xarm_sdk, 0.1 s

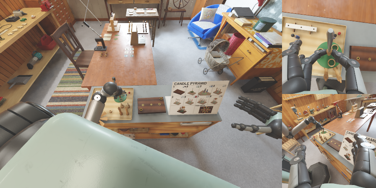R 426 -283 445, 25 93 -27, 94 -30 -14, 126, tips 0 -75 145, 23 74 147, 0 74 147, -23 74 147. L 474 358 182, 44 21 -87, 43 -90 0, 8, tips 0 14 144, 23 -78 145, 0 -12 146, -23 -78 145. Base. Head 22 56. Camera 119 24 835, 52 21 -83, 38 -93 0
right.set_servo_cartesian([426.2, -283.4, 445.1, -152.1, -72.3, 45.9])
right.set_gripper_position(850)
right.move_thumb(0.0, -75.3, 145.1)
right.move_index(23.0, 73.6, 146.7)
right.move_middle(0.0, 73.6, 146.7)
right.move_ring(-23.0, 73.6, 146.7)
left.set_servo_cartesian([473.8, 357.6, 182.1, 179.7, -29.4, 25.5])
left.set_gripper_position(51)
left.move_thumb(0.0, 13.8, 143.8)
left.move_index(23.0, -77.9, 144.9)
left.move_middle(0.0, -11.5, 145.7)
left.move_ring(-23.0, -77.9, 144.9)
base.move(0.0, 0.0, 0.0)
head.move(22.0, 55.9)

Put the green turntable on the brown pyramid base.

right.set_servo_cartesian([426.2, -283.1, 445.0, -152.4, -72.2, 46.2])
left.set_servo_cartesian([490.8, 312.2, 186.8, 179.8, -31.3, 21.5])
left.set_gripper_position(0)
left.move_thumb(0.0, -2.6, 135.9)
left.move_index(23.0, -77.5, 145.1)
left.move_middle(0.0, 14.1, 131.7)
left.move_ring(-23.0, -77.5, 145.0)
head.move(21.9, 55.7)
